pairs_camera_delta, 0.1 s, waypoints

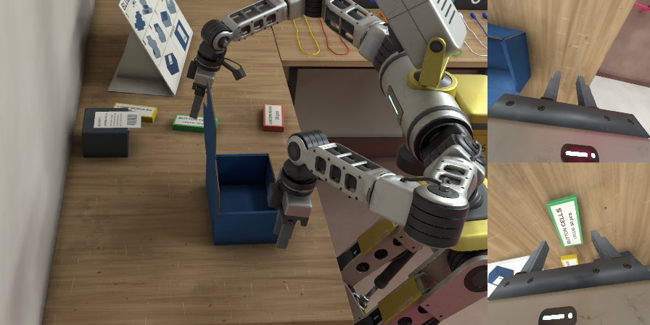R -122 -152 2018, -27 77 58, -10 57 -81, 82. L 73 142 1503, -21 80 56, 9 58 -81, 31. Base. Camera 1093, 5 -82 -57

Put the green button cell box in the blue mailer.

R: position x=-2 y=+37 z=+25 rotation rx=-0.1 ry=-0.2 rz=-0.1 | L: position x=-1 y=+0 z=+0 rotation rx=-0.6 ry=-0.2 rz=+0.2 | base forward=-1 left=+0 turn_left=+0.0
